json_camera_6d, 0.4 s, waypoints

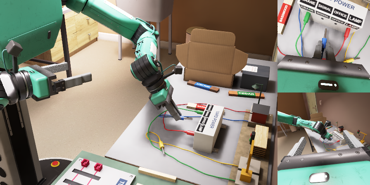R -164 -52 769, 77 -25 59, 64 28 -71, 110. L 135 80 1057, 56 77 30, -23 49 -84, 12. Camera 645, -1 -87 -49
{"right": {"position": [-0.164, -0.052, 0.769], "rotation": [-0.019, -0.927, -0.375, 0.643, 0.276, -0.715], "gripper": 0.110}, "left": {"position": [0.135, 0.080, 1.057], "rotation": [0.797, -0.405, -0.448, -0.227, 0.486, -0.844], "gripper": 0.012}}

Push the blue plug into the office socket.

{"right": {"position": [-0.164, -0.052, 0.768], "rotation": [-0.020, -0.927, -0.374, 0.643, 0.275, -0.715], "gripper": 0.110}, "left": {"position": [0.141, 0.094, 1.045], "rotation": [0.740, -0.349, -0.575, -0.397, 0.463, -0.793], "gripper": 0.000}}
